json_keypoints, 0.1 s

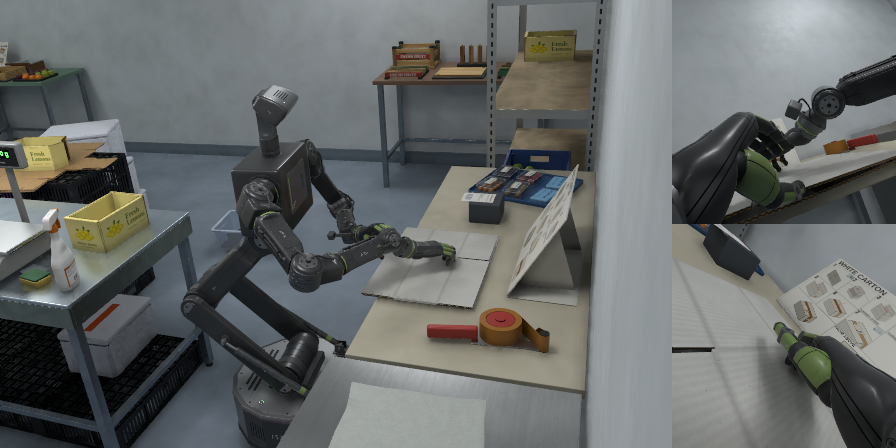R 572 -77 801, 31 21 -93, 75 54 37, 0, tips 64 96 80, 23 81 105, 5 87 112, -14 79 106, -31 68 91. L 396 -52 848, 64 -67 -37, -46 5 -89, 44, tips 18 -16 125, 21 -74 125, 4 -74 125, -13 -75 122, -28 -77 109. Base. Camera 866 -1899 1845, -29 86 -42, 96 28 -9
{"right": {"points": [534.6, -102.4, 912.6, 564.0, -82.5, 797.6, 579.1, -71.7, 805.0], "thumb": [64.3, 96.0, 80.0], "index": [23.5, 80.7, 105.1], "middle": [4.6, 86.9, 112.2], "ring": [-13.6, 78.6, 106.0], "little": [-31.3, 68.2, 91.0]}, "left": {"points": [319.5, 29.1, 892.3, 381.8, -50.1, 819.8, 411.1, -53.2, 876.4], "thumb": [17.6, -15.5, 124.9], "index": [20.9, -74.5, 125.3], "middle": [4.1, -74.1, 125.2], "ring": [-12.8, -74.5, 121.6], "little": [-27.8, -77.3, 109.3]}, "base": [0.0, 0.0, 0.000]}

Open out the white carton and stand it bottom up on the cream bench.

{"right": {"points": [536.2, -100.4, 897.6, 560.8, -82.9, 781.0, 576.2, -71.9, 787.6], "thumb": [63.7, 96.2, 80.0], "index": [23.5, 80.6, 105.0], "middle": [5.5, 83.0, 115.8], "ring": [-13.6, 78.7, 106.0], "little": [-31.2, 68.3, 91.0]}, "left": {"points": [311.2, 29.9, 873.6, 390.5, -51.1, 828.1, 401.8, -52.0, 872.5], "thumb": [13.0, -26.7, 123.4], "index": [20.9, -74.6, 125.3], "middle": [4.1, -74.3, 125.2], "ring": [-13.0, -75.0, 121.9], "little": [-27.7, -77.1, 109.9]}, "base": [0.1, 0.0, 0.000]}
